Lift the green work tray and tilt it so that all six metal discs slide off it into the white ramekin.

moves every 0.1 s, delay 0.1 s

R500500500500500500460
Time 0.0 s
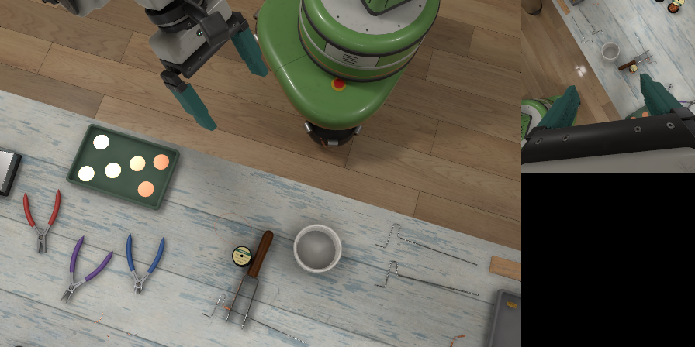C575 R491658320540582458436493424094e411653386

R495502501500502500460
R486507501500506500460
R473514502500511501500
R463520503500515501460
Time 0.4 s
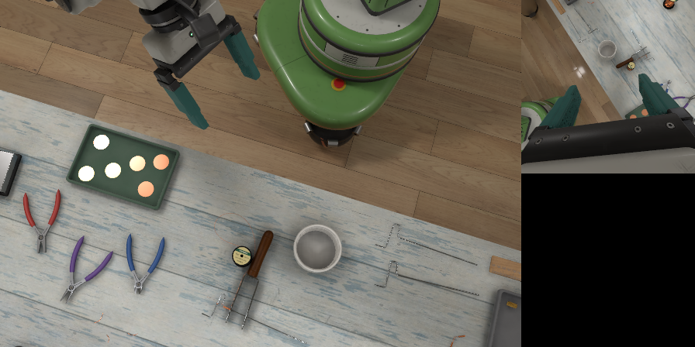C575 R487660320537582456431493428085e410654388

R457525504499518500460
R455528504498518500460
R456531503498518500461
R457532503498517500500
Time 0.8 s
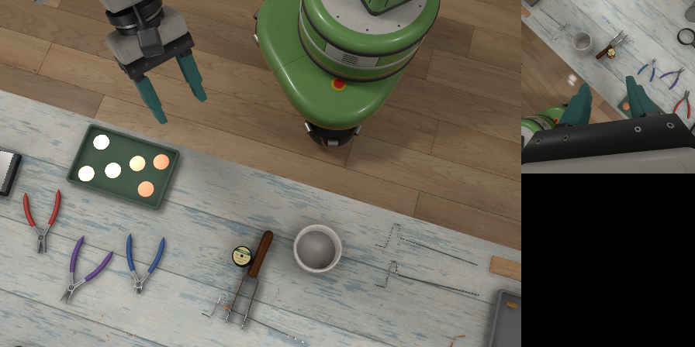C575 R469671322525581447416491447049e406662404

R458533503498517500500e508530540
R459533504498517499500e512531539
R460535504497516499500
R461536504496516499500
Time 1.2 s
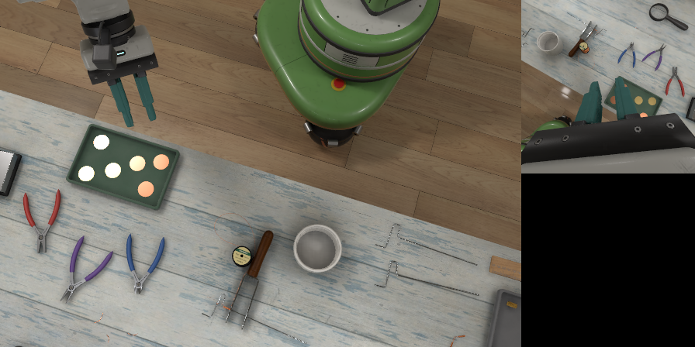C575 R451685323512579440405491470024e409675422

R462536503496515499500
R463537503496515499500
R464538504496514499500
R464538504496514499500
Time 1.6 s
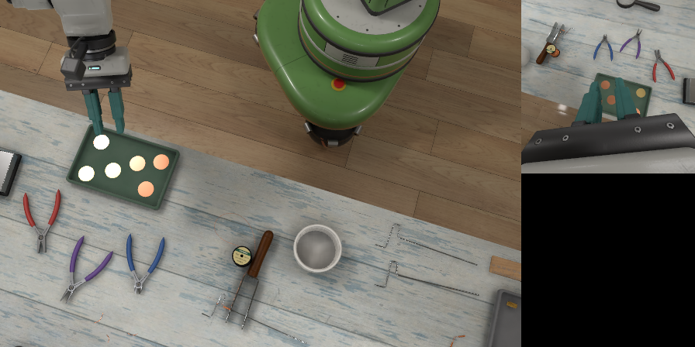C575 R435701324500575434401492492024e418687437

R465539504495513498500
R466540503495513498500
R467540503495513498500
R468540504495512498500
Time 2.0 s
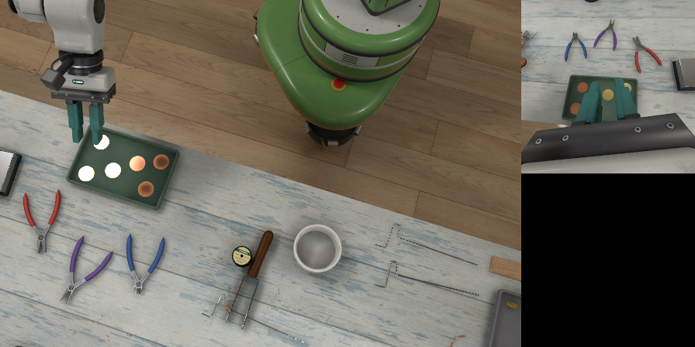C575 R421718326489570430401495511024e430697446

R470537504495511498500
R475532503496509499500
R482525502496507499500
R486518502497505499500
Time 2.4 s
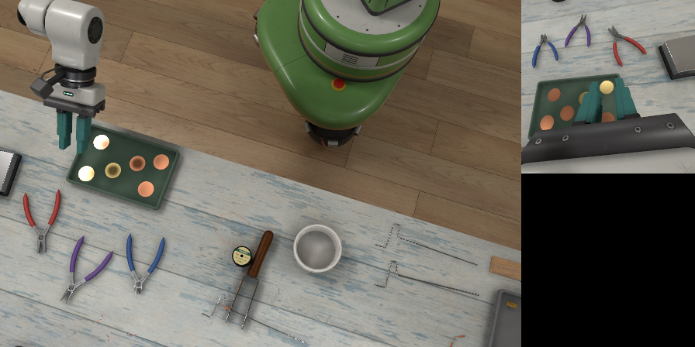C575 R409733327480566427403499526024e439703450

R492511501
R496504501500501500500
R499500500500501500500
R500499500
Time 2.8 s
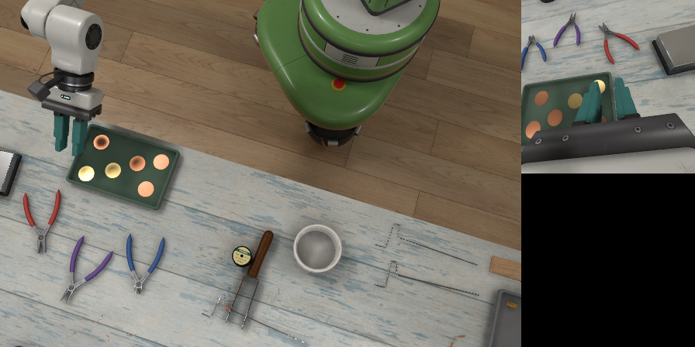C575 R406737327478564427404500529024e441704450

hold
R500502501
R500510503500501500500
R500518506500502500500
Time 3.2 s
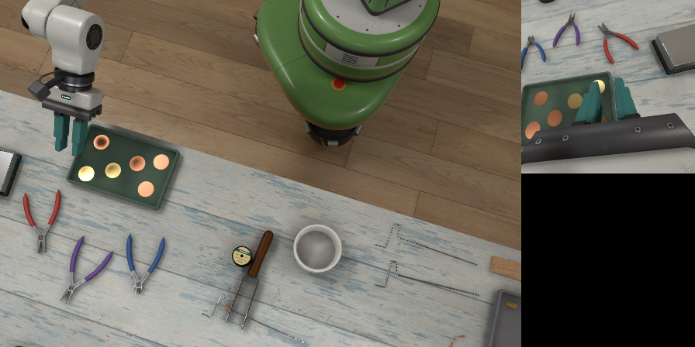C575 R406737327477564427404500530024e441705450

R501520504
R500519502500501500476
R500514500
R500508501
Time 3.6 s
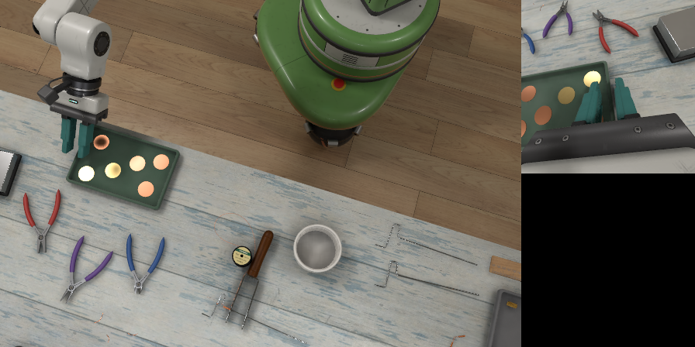C575 R406746329476564427405500532024e444706451

hold
R500501500
hold
hold
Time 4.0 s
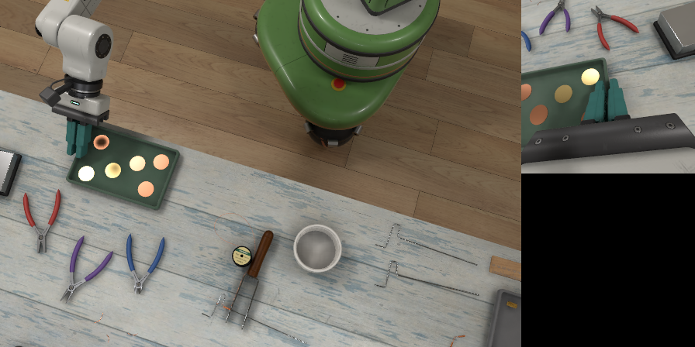C575 R406747329476564427405500532006e445706451

hold
hold
R500497500
R500495500
R499491498502499499500
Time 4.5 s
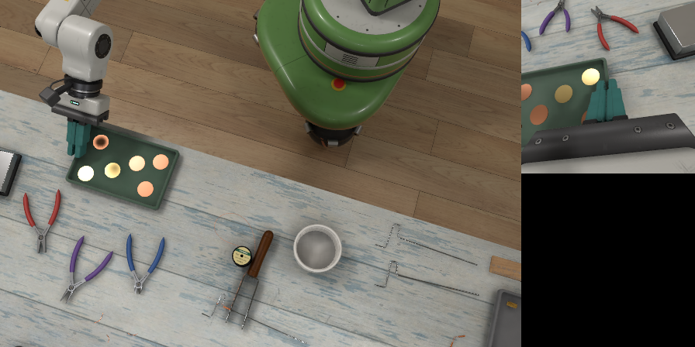C575 R406746329476564427405500532005e445706451

R498488496504497498500
R496484493508495496500
R494481490511493494500
R494479488512492494500
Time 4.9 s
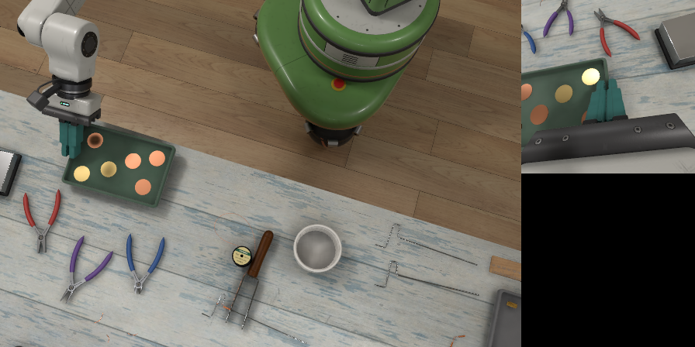C575 R405741327482571432404501527005e438703448

R494480487512492494500
R494481487513492495500
R494483486513492495500
R495487486513493495500
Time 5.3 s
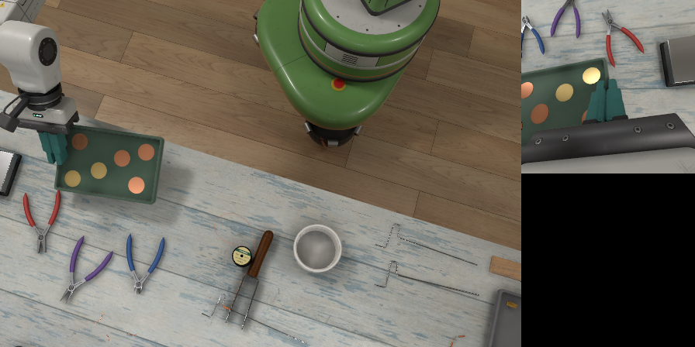C575 R402733321496584446401505515005e422691436

R496492486513493496500
R496496486513492497500
R496499487513492497500
R497500492508496498500
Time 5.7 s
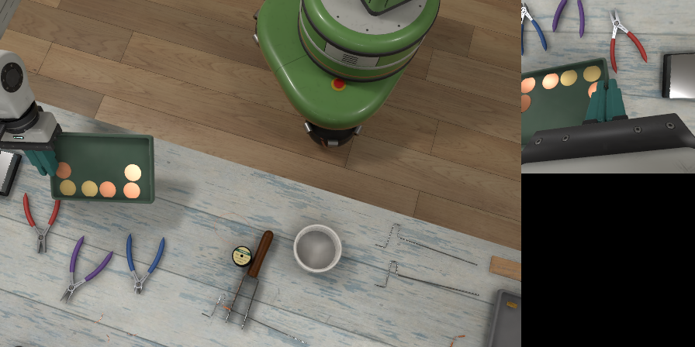C575 R400731315506593463400508505005e412679421

hold
R500500501500500500500
hold
hold
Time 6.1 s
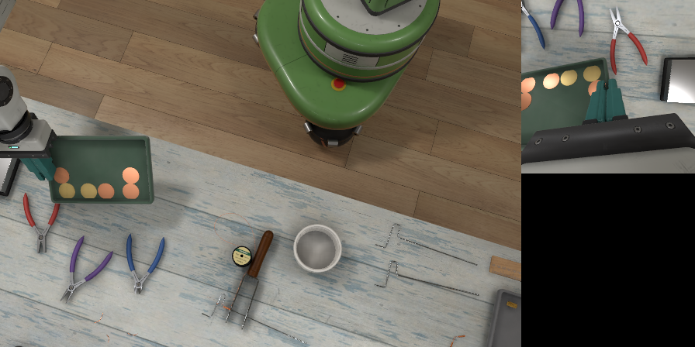C575 R400731314507594468400509503005e411675414

R500495496498497501500
R500491490496494503500
R503487484493491506500e500500496
R507484479491488507500e501501496
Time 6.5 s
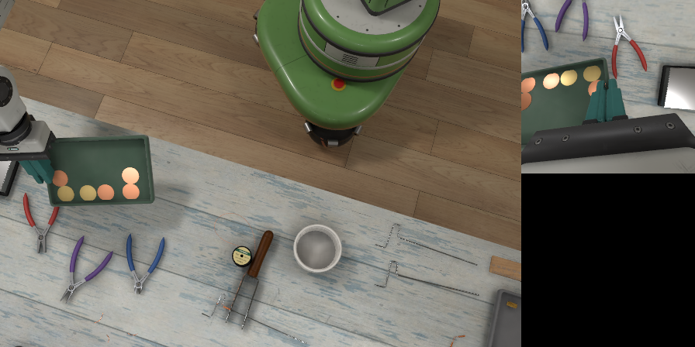C575 R400729311506593465400506497005e411675414

R513482476490487508500e501501495
R517482475489487508500
R523483475489487507500
R527483475489487506500
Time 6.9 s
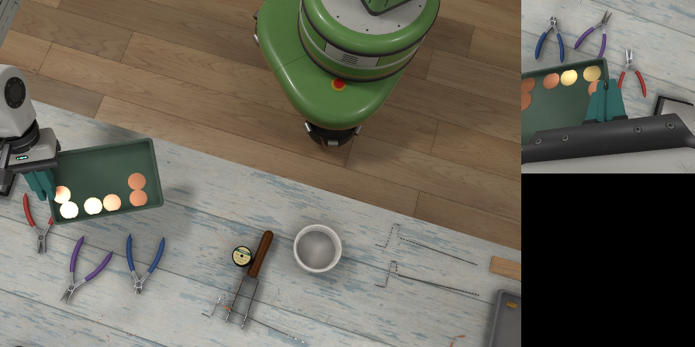C575 R405722301503588452403492479005e411675412

R532484474489486506500
R535484475489486506500
R540482475490487507500
R542480475492488508500
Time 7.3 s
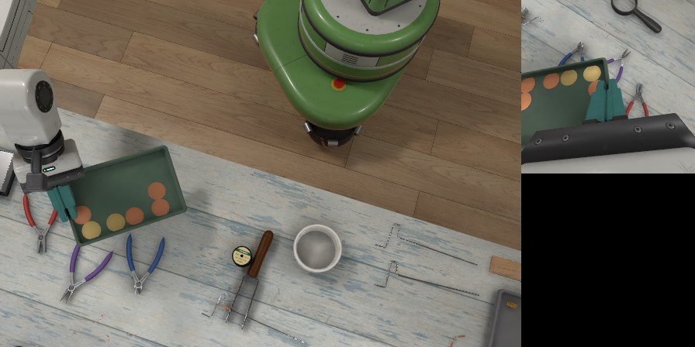C575 R419715290506580440410478462005e412676408

R545479475494488509500
R546479476494488510500
R548480478494488510500e506493475
R549481479494489509500
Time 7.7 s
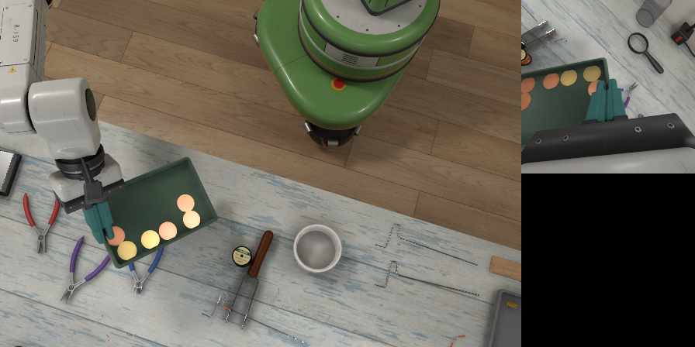C575 R438707280506574433422461450005e413673400

R549482480495489509500
R549483481496490510500
R550485481498491510500
R550487481499491510500
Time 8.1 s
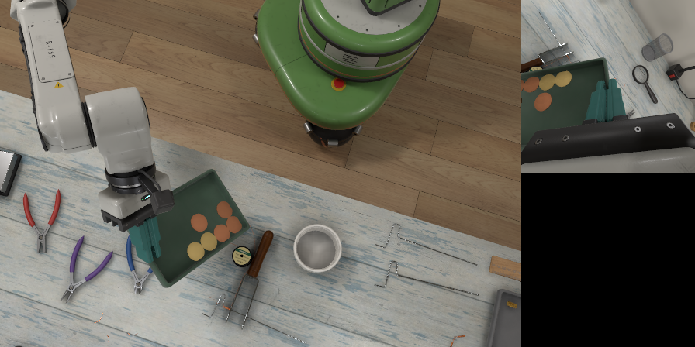C575 R458700271505571429437448443005e417669388

R551488482500491510500
R551488483500492511500
R551488484500492511500
R551490485499491511500
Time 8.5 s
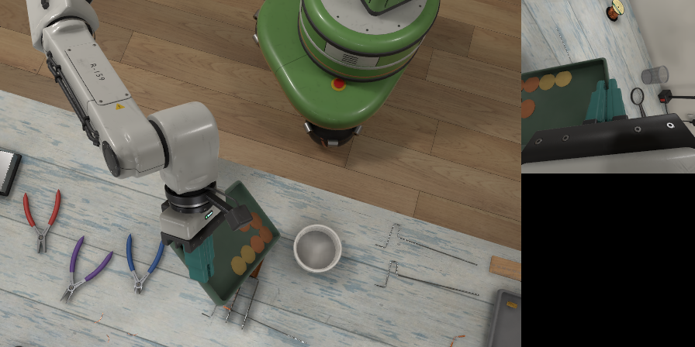C575 R480695264503571430454439436005e424662371

R552491487498491512500
R552491488497490511500
R547491492494489508500
R541492497491487504500
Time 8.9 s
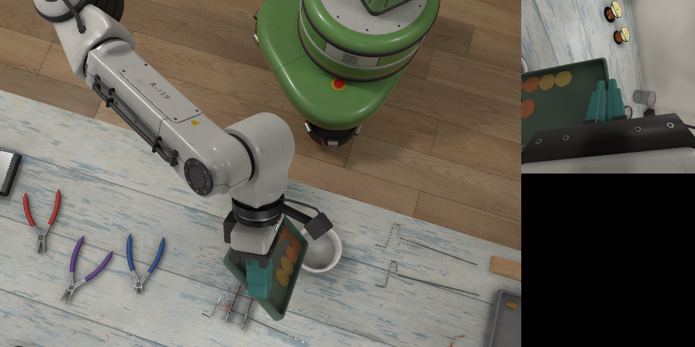C575 R501691258501569428474430433005e437654357

R535494501490485501500
R532495503490484500500
R526496505489485500500
R522496507489485500500
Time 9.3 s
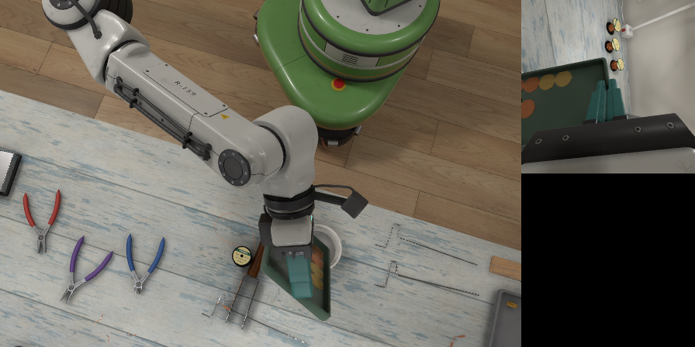C575 R516689258516558420489420441005e440655355

R517497509489485500500
R512497510489485500500
R509499512489485499500
R506499512490485498500
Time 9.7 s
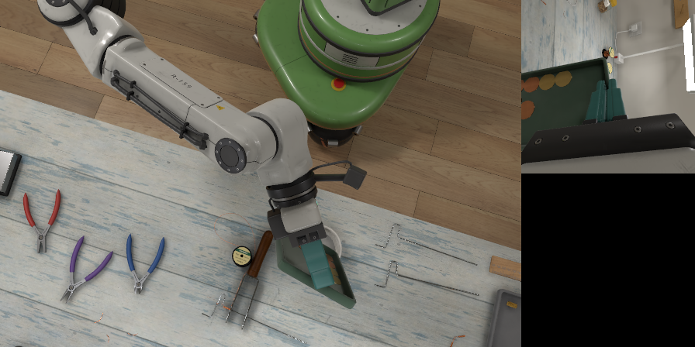C575 R523688262534544417501411454005e436659359

R504500511492488498500
R502500508494491499500
R501500505496495500500
hold
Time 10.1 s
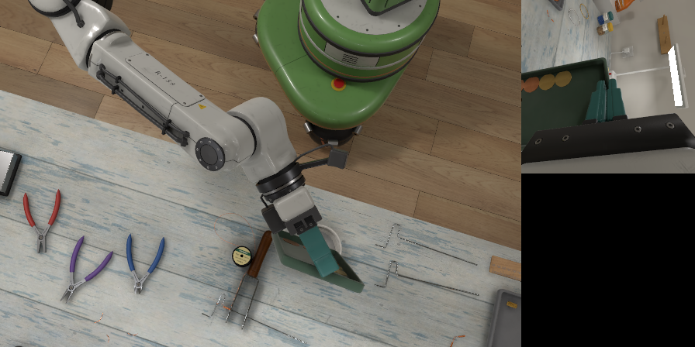C575 R524688266548534419506407464005e431660364

hold
hold
R498500496503502499500
R494501491507504498500
R489501486511507496500
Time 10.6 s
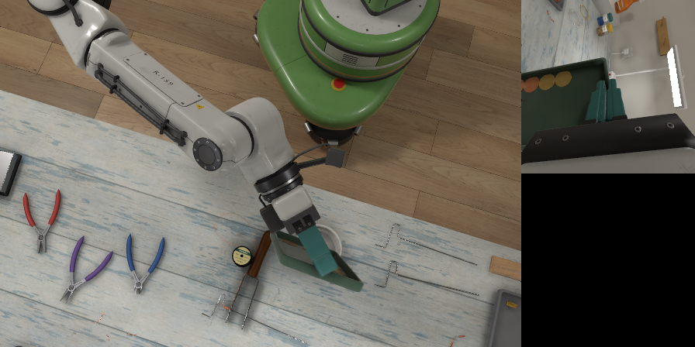C575 R524688265548534419505407464005e430659364

R484502484513509495500
R482503484514510493500
R480504485513510493500
R478505487513510493500
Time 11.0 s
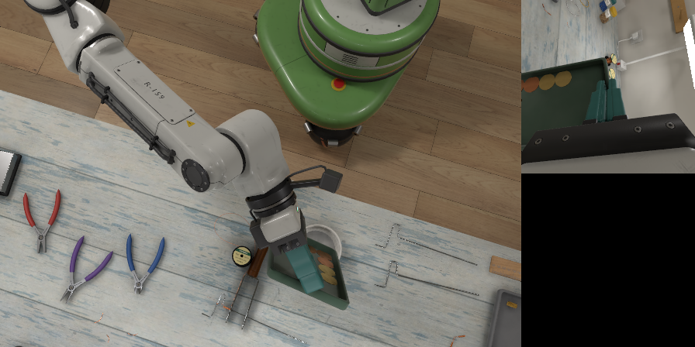C575 R518690259541545421493415448005e432654360

R477506489513510492500
R476507491513510492500
R475508493513509491500
R474509496513509491500
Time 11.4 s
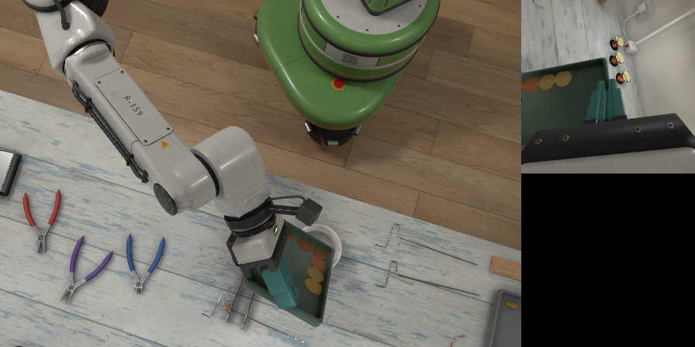C575 R508692254536556425476428435005e432651359

R473511498513510491500
R474512499512510490500
R474513501511510489500
R475513503511510489500
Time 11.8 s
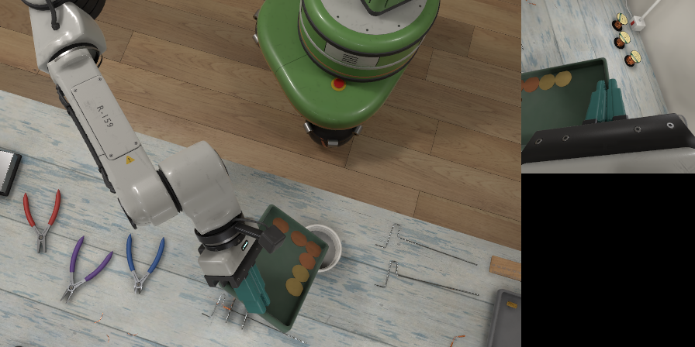C575 R497697253534565432457446428005e431653361

R476515505511510489500
R476516507511510489500
R478518509511509488500
R479519510510509488500
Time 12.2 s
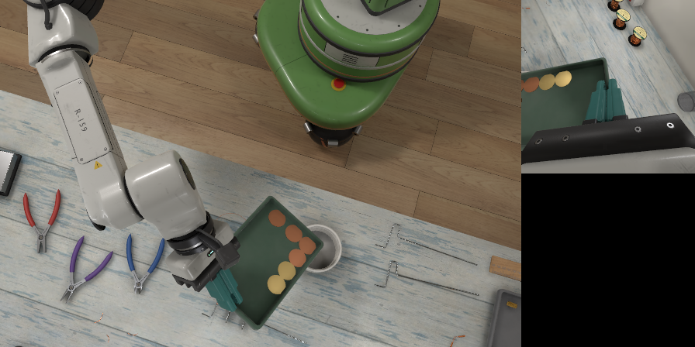C575 R487704255535569437439466428005e429658365

R481521512509510487500
R483521514509510488500
R485521515510510488500
R487519515512510491500
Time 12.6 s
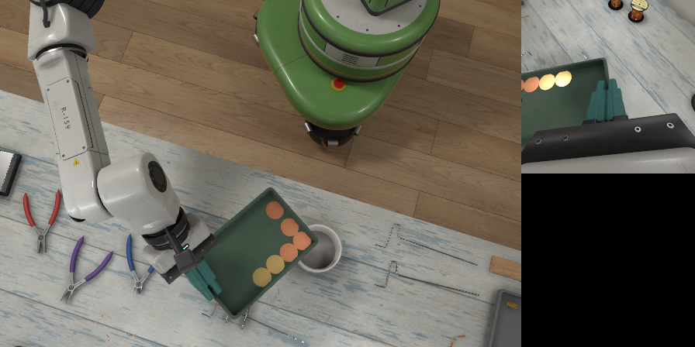C575 R479712260540571442425488435005e427665371

R489517516514510493500
R491517517515510494500
R492518518515509494500
R495516516513508494500
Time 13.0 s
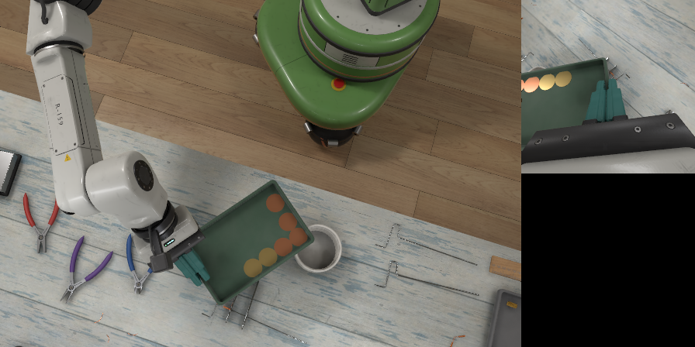C575 R474720266540577450416508446005e425667374

R497513514510507495500
R498511511508505496500
R499507508506504497500
R500504504
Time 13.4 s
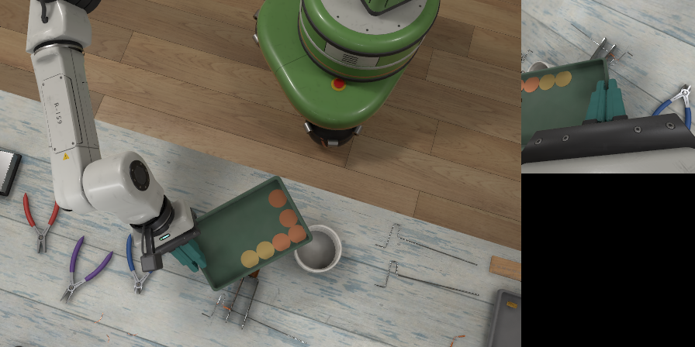C575 R472726272541581458412522457005e425669376

hold
hold
hold
hold
R501497503505500496500
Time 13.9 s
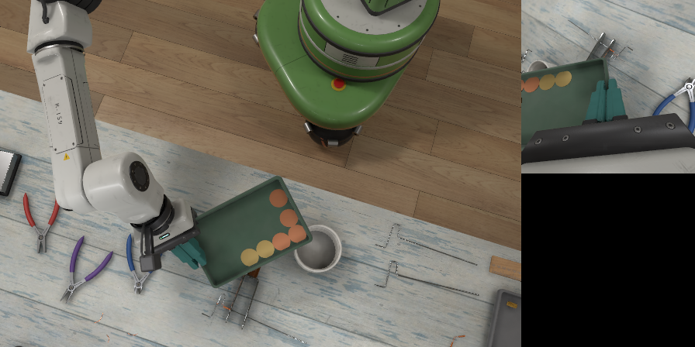C575 R472728273541582459412524460005e425669376

R502495505509501494500
R502496504510501494500
R502499503507500496500
R501500502504500497500
